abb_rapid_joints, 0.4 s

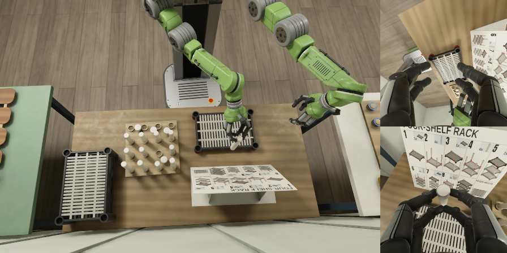R joints -34 7 50 45 142 77 -87, 650 107 253, 64 12 -76, 20 -98 1, 19, tips 18 -18 146, 18 17 147, -18 5 143, -18 -6 143. L joints 22 41 47 15 130 150 -104, 599 355 327, -11 -25 -96, 91 -41 0, 52, tips 18 34 147, 18 -34 146, -18 -34 146, -18 34 146. Torso joints 752. Base. Camera 940 -151 1266, -33 5 -94, 10 99 2
T_ROB_R: MoveAbsJ [-33.8,7.2,50.3,45.4,142.0,76.9,-87.5], vmax, fine, tool0;
T_ROB_R: g_MoveTo 18.6;
T_ROB_R: Set_thumb [18.4,-17.5,146.4];
T_ROB_R: Set_index [18.4,17.1,146.5];
T_ROB_R: Set_middle [-18.4,4.8,142.7];
T_ROB_R: Set_ring [-18.4,-6.0,142.6];
T_ROB_L: MoveAbsJ [21.9,40.8,46.6,15.5,130.0,150.2,-104.1], vmax, fine, tool0;
T_ROB_L: g_MoveTo 51.5;
T_ROB_L: Set_thumb [18.4,33.9,146.8];
T_ROB_L: Set_index [18.4,-33.6,146.5];
T_ROB_L: Set_middle [-18.4,-33.6,146.5];
T_ROB_L: Set_ring [-18.4,33.7,146.5];
Set_torso [751.9];
Set_base [0.0,0.0,0.0];

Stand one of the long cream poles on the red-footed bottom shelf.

T_ROB_R: MoveAbsJ [-40.0,19.7,38.5,36.7,147.6,65.9,-85.4], vmax, fine, tool0;
T_ROB_R: g_MoveTo 3.6;
T_ROB_R: Set_thumb [18.4,1.1,138.4];
T_ROB_R: Set_index [18.4,-9.9,134.5];
T_ROB_R: Set_middle [-18.4,-9.3,135.6];
T_ROB_R: Set_ring [-18.4,7.6,135.6];
T_ROB_L: g_MoveTo 52.0;
T_ROB_L: Set_thumb [18.4,34.1,146.8];
T_ROB_L: Set_index [18.4,-34.0,146.5];
T_ROB_L: Set_middle [-18.4,-34.0,146.5];
T_ROB_L: Set_ring [-18.4,34.0,146.5];
Set_base [0.1,0.0,0.0];
